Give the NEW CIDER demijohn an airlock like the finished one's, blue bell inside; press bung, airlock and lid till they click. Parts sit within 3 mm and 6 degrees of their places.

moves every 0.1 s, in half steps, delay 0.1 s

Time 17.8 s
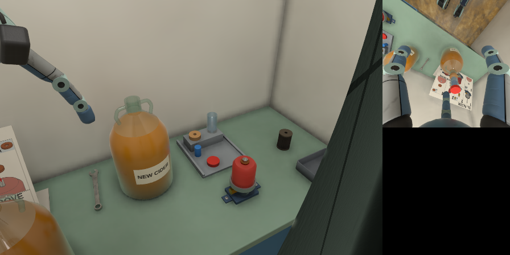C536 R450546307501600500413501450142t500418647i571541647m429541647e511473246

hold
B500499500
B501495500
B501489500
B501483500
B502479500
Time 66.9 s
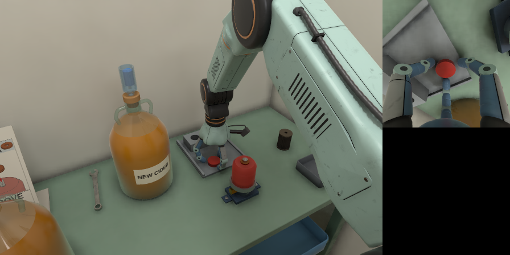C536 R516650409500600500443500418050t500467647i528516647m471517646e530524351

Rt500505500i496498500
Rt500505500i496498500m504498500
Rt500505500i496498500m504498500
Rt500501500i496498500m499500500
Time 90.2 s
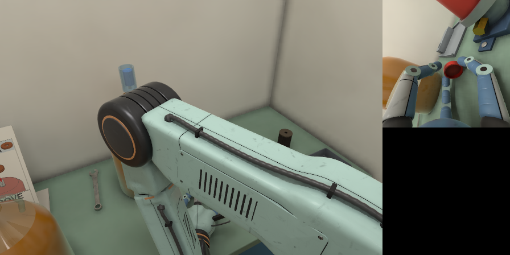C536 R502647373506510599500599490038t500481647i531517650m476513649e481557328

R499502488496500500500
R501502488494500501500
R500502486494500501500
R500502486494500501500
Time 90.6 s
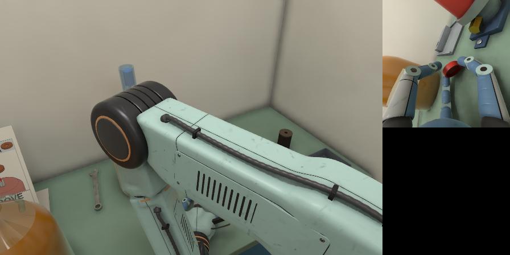C536 R502647370506514599499599486038t500481647i531517650m476513649e480556326

R499502488
R499500488496500500500
hold
R500500498
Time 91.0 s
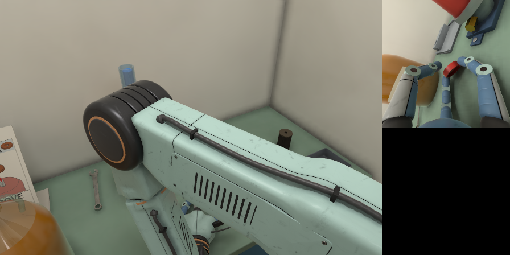C536 R502648368506517598499599484038t500481647i531517650m476514649e479555324

hold
hold
Ri499500500m501500500
Ri499500500m500499500
Rt500498500i502501500m498501500
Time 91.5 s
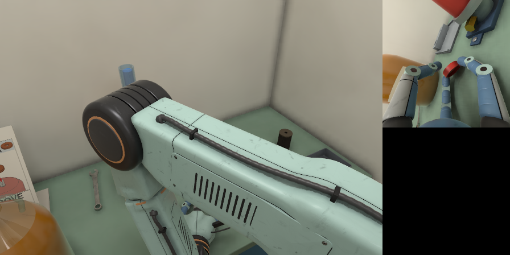C536 R502648368506516598499599484038t500481647i531517650m476514649e479555324

Rt500495500i504503500m496503500
Rt500487500i507505498m493505499
Rt500484500i505504497m491506498
Ri500500498m495503498
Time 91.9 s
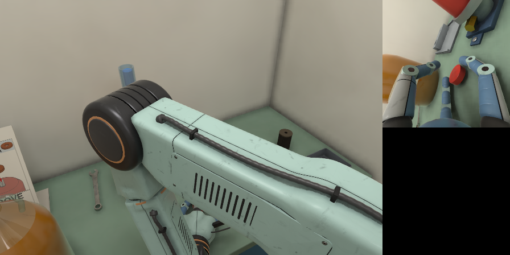C536 R502648368506516598499599484052t500472647i535520649m471517649e479555324

Ri497499499
Ri496498499m500500499
Rm501500499
R500496500494502503500
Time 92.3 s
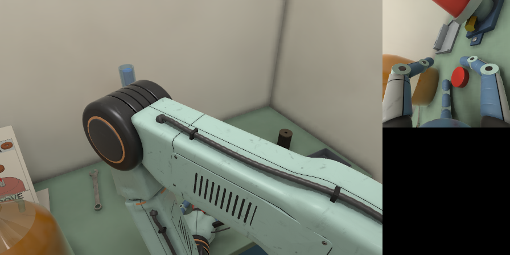C536 R502648368506516598499599484059t500463647i533519647m467519647e479555324

R500490500487506506500
R498486500479510510500
R498486502473514513500
R498488502469516514500
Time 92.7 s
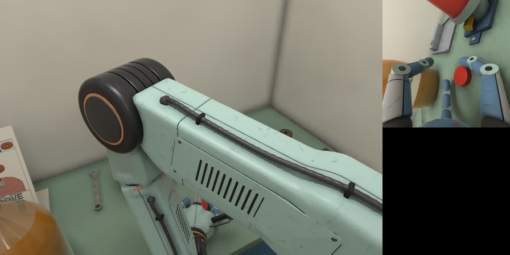C536 R502645368511531594490595470058t500463647i533519647m468519646e481542323

R500488500469514514500
R500488500469514514500
R498490502469514514500
R498490502469514514500
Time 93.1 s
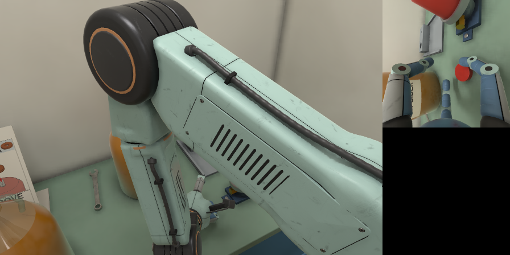C536 R502644368517555581475582449058t500463647i533519647m468519646e489524322

R498490502467514514500
R500490504467514514500
R500490504469516514500
R500490502469516514500
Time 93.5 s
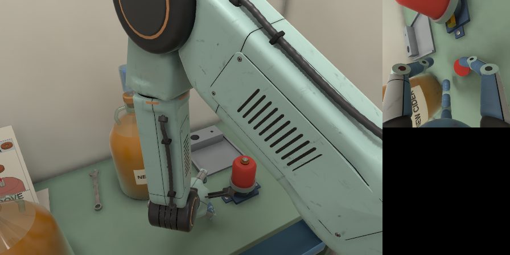C536 R502642368519575564460565436058t500463647i533519647m468519646e500511322

R500492502469514514500
R500492502470514516500
R500490504470514516500
R500490504469514514500
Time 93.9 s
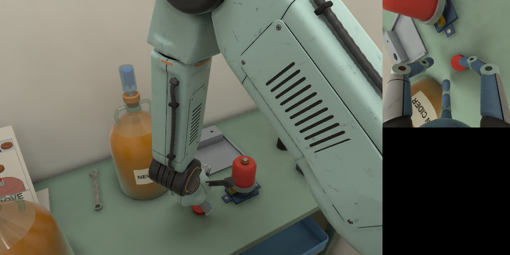C536 R502641368516587546448547429058t500463647i533519647m468519646e510503322

R500492502469514514500
R500492502471512513500
R502492504471512513500
R504494504473512513500
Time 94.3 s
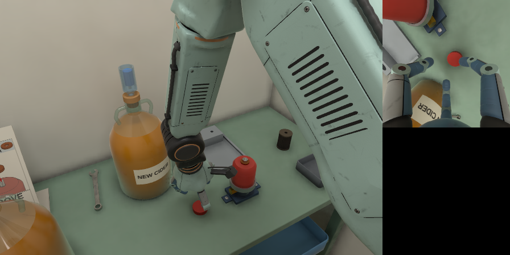C536 R503639368509597522436522427058t500463647i532519647m468519646e517500324

R504498502471514513500
R502504498471514513500
R500510498475510513500
R500512500483506508500
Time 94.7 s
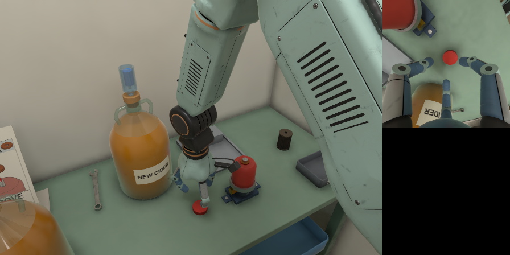C536 R503640367502600504429504430058t500463647i533519647m468519646e522501329

hold
hold
hold
R502514496t500501500i499499500
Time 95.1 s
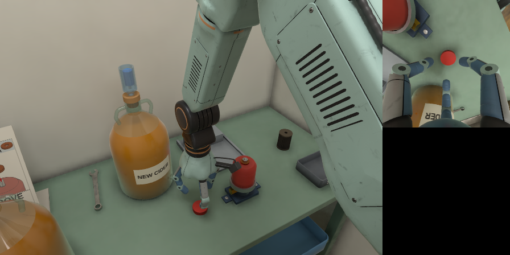C536 R503641367501600500428501431058t500463647i533519647m468519646e522502330

R503530494500502502500t500505499i494497499m505497499
R503540492t500504500i496498500m504498500
R501542494t500504499i495497499m505497499
R500532496t500501500i499500500m501499500
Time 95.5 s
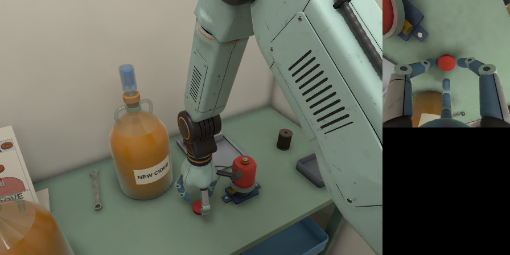C536 R503649365500600500427500432049t500467646i528516646m472516646e520507334

R502522498
R502514500m499500501
R500512500
hold
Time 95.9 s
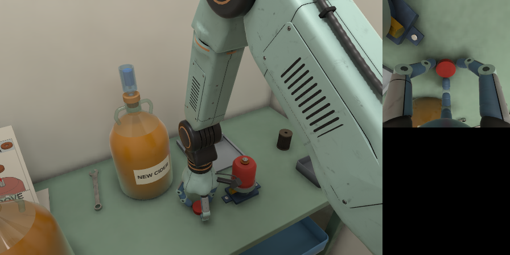C536 R503653365500600500427500432049t500468646i528516646m472516647e519510336

hold
R500500500
hold
Rt500504500i496498500m505498500
hold
Rt500504500i496498500m505497500
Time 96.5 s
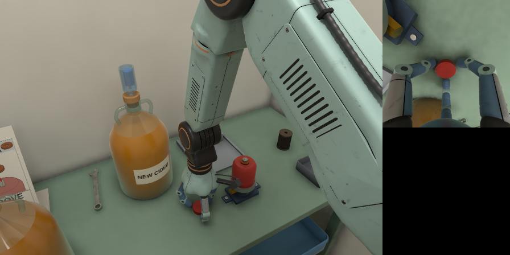C536 R503653365500600500427500432045t500470646i526515646m474515647e519510336

Rt500504500i496497500m504497500
Rt500499500m500499500
Rt500501499i498498499m503498498
Rt500506498i493496497m509495496
Rt500512496i488493495m514492494
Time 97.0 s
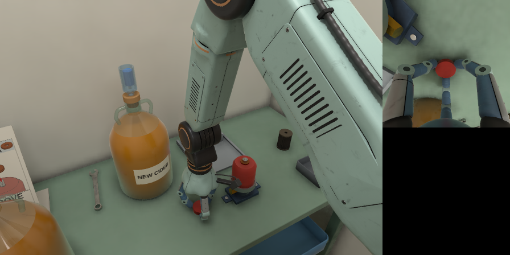C536 R503653365500600500427500432039t500471646i523513646m476513646e519510336

R500498500t500513496i486492494m515491494
R500490500
R500482500t500509497i488494495m512493495
R500478500t500507497i491495496m509494496
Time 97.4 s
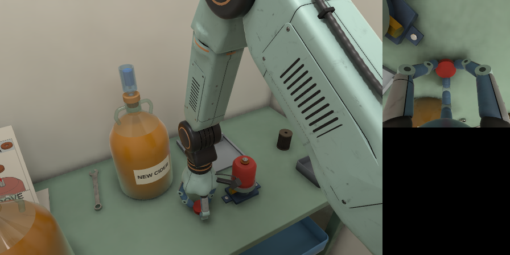C536 R503651365500600501427500432037t500473646i523513646m478513646e519508335

R500480500
R500488500
Rt500509497i490495496m510493496
Rt500510497i489494495m512492495
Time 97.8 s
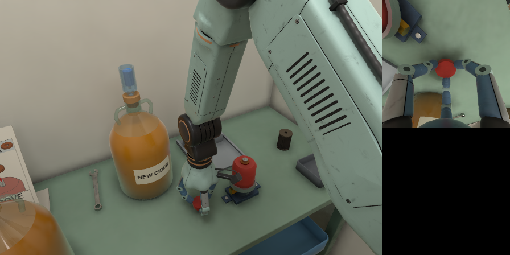C536 R503648365500600501427500432037t500472646i523513646m478513646e520506333

R500500500t500511496i487493494m513492494
R500496500t500512496i486492494m514491494
R500480500i487492494
R500460500
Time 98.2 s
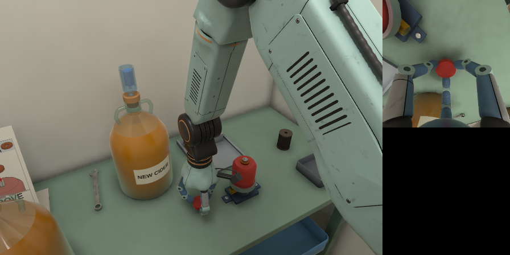C536 R503647365500600500427500432037t500473646i522513646m478513646e521505332

R498434500
R494414499
R490402497
R484394498498500500500
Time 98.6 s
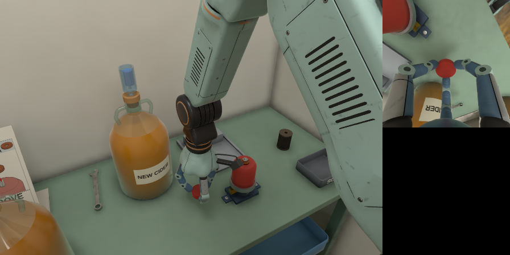C536 R502631365499600501427500432036t500473646i522513646m478513646e526494322

R478392498
R474394501
R470396501
R464396502
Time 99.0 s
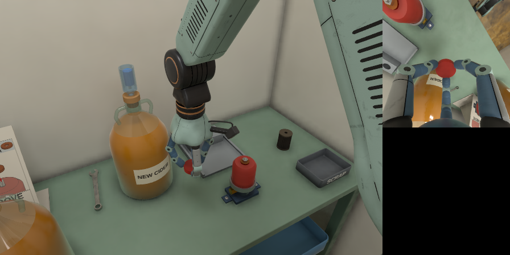C536 R497608365499600501427500432036t500473646i522513646m478513646e532485310

R460400504
R457400509
R453404513
R450406518
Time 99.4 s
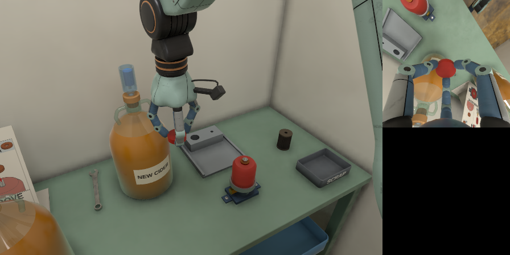C536 R488585366500600501427500432036t500473646i522513646m478513646e533482303

R448410524
R445410530
R446418538
R443420549
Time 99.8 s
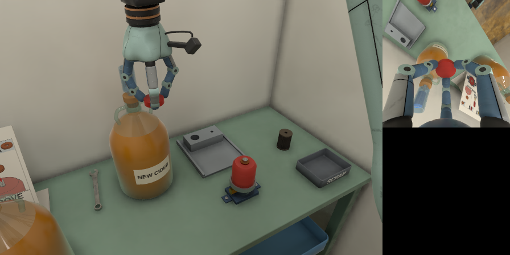C536 R477565372500600500427500432036t500473646i522513646m478513646e529484306

R444430561
R450442570
R460464573
R471486568
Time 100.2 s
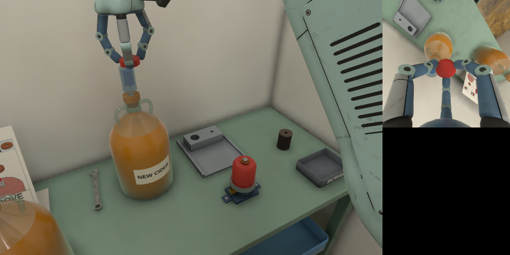C536 R466549385500600500427500432036t500473646i522513646m478513646e518495319

R483506548
R491518529
R497514512
hold
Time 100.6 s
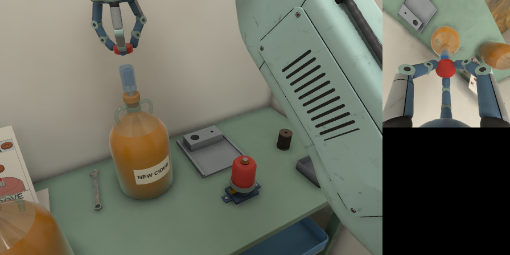C536 R463550394500600500427500432036t500473646i522513646m478513646e514503326

hold
R498516500
R496532500
R498534502498498500500
